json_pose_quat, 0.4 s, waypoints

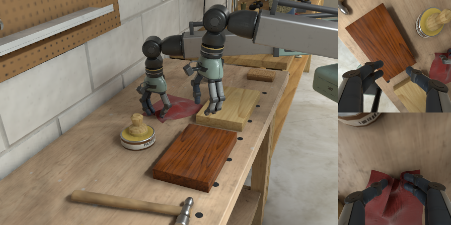R 657 -473 16, 1 -2 -100, 55 -84 2, 33, tips 0 -23 143, 12 28 145, -12 27 146. L 590 -215 154, 11 -7 -99, 17 -98 8, 48, tips 0 33 146, 12 -32 147, -12 -32 147. Camera 969 613 615, -28 -84 -47, -94 34 -5
{"right": {"position": [0.657, -0.473, 0.016], "rotation": [0.009, 0.958, 0.286, 0.001], "gripper": 0.033, "thumb": [0.000, -0.023, 0.143], "index": [0.012, 0.028, 0.145], "middle": [-0.012, 0.027, 0.146]}, "left": {"position": [0.590, -0.215, 0.154], "rotation": [0.038, 0.994, 0.087, 0.054], "gripper": 0.048, "thumb": [0.000, 0.033, 0.146], "index": [0.012, -0.032, 0.147], "middle": [-0.012, -0.032, 0.147]}}

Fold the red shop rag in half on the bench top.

{"right": {"position": [0.656, -0.473, 0.015], "rotation": [0.004, 0.958, 0.286, -0.001], "gripper": 0.072, "thumb": [0.000, -0.047, 0.146], "index": [0.012, 0.044, 0.147], "middle": [-0.012, 0.044, 0.147]}, "left": {"rotation": [0.038, 0.994, 0.084, 0.053]}}
